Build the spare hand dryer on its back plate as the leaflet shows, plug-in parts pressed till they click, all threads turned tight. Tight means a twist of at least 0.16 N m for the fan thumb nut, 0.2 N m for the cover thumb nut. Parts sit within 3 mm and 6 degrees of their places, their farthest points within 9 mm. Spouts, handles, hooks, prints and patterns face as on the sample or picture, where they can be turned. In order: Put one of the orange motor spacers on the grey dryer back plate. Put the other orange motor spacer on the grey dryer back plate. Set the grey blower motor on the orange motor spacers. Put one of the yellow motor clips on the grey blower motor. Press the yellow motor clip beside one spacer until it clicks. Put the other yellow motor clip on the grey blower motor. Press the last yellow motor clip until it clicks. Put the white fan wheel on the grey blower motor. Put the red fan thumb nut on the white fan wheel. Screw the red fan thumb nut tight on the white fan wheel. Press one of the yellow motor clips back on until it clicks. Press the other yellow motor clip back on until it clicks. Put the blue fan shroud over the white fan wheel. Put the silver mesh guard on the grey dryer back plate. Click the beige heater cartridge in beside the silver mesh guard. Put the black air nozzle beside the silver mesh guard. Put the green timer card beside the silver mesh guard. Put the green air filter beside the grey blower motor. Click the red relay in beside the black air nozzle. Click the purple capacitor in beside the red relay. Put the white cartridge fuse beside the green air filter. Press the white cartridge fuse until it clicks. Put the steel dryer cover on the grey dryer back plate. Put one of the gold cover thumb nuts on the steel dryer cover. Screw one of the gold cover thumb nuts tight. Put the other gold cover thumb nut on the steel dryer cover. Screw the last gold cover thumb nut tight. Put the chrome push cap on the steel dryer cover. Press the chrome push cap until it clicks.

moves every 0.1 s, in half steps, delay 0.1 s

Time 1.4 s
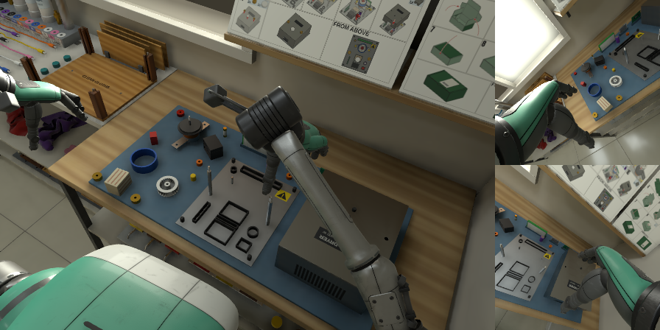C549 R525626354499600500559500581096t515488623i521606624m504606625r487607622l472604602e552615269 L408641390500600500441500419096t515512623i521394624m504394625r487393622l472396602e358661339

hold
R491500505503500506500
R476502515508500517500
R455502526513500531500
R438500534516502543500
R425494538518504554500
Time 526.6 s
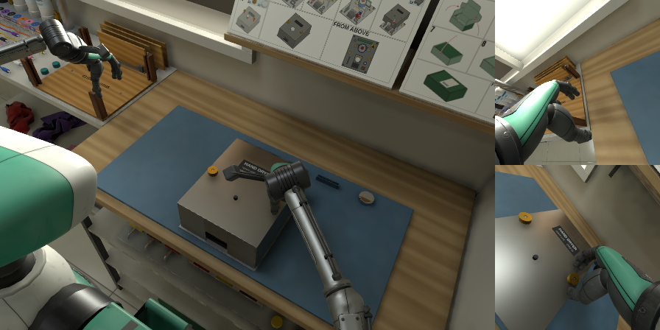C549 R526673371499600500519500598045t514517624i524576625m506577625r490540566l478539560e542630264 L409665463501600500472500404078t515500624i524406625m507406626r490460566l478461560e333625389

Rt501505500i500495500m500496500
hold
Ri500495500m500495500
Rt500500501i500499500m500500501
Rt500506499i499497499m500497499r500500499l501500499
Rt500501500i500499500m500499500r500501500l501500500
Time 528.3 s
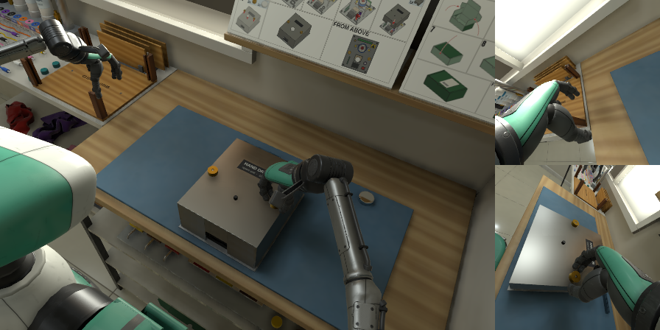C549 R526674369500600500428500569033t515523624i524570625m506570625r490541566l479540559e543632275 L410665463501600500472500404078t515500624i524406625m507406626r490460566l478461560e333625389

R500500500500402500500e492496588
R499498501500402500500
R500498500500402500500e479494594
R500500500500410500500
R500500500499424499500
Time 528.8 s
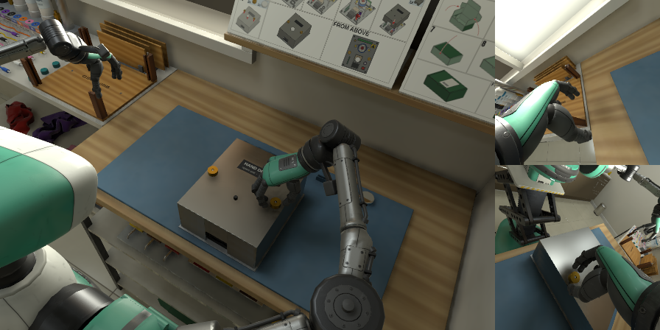C549 R526673370499600501401499489033t515522624i524570625m506570625r490541566l479540559e539631297 L409664463501600500472500404078t515500624i524406625m507406626r490460566l478461560e333625389

R500500500499450499500t500505500i500496500m500495500
R500500500500476497500
R501500499t500505500i500496500m500495500
Rt500504500i500496500m500495500
Rt500501500i500496500m500495500
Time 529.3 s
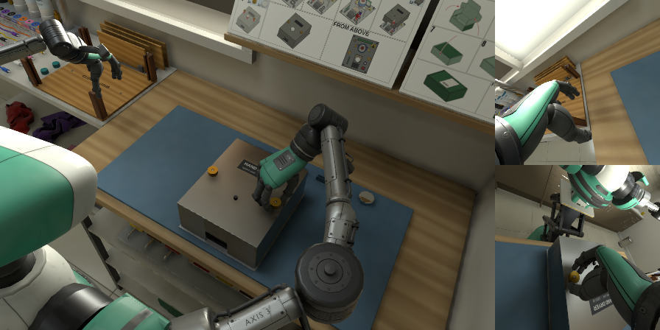C549 R526673370499600501409500459024t515527624i524566625m506565625r490541566l478540559e537631302 L409665463501600500472500404078t515500624i524406625m507406626r490460566l478461560e333625389

Rt500499500i500496500m500495500
Ri500495500m500500499
Ri500495500m500500499
Ri500497500
Rt501509498i499497498m500494498r500500499
Rt501515496i499494497m500492497r500500497l500500497
Rl501500497
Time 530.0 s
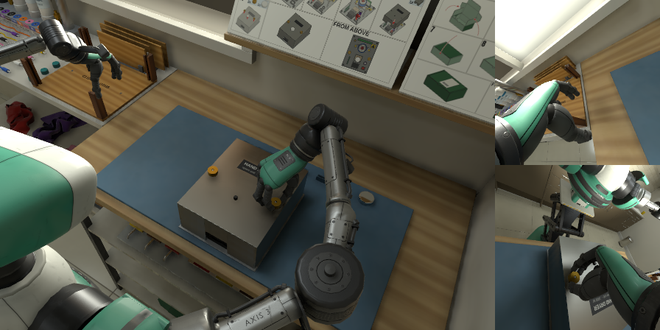C549 R526673370500600501408500460018t515528624i524561625m507562625r490541565l478540559e537631302 L409665463501600500472500404078t515500624i524406625m507406626r490460566l478461560e333625389

Rt501515496i499493498m499491497r500500497
Rt501515496i498492498r500500497l501501498
R500500500500518500500l501500498e505494487
R500500500500550500500r500500497l500500498
R500500500500574500500t501516495m500490496r500500497l500500498
R500502500500582500500t502519494i499491497m500489495l500500498e522502427
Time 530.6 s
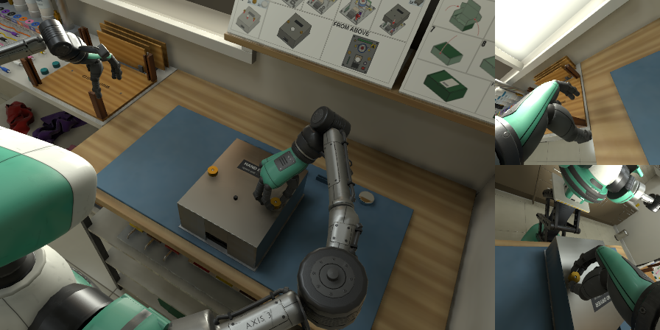C549 R526673370500600500402500481017t514529624i523560625m506562625r490540561l479540555e540631295 L409665463501600500472500404078t515500624i524406625m507406626r490460566l478461560e333625389

R500502500501564501500t504521493m499488494r500501497l500501498
R500500500501534501500t505522493i498491496m499486494l500501498
Rt507522493i498492497r500501498
Rt508522493r500501498l500501499
hold
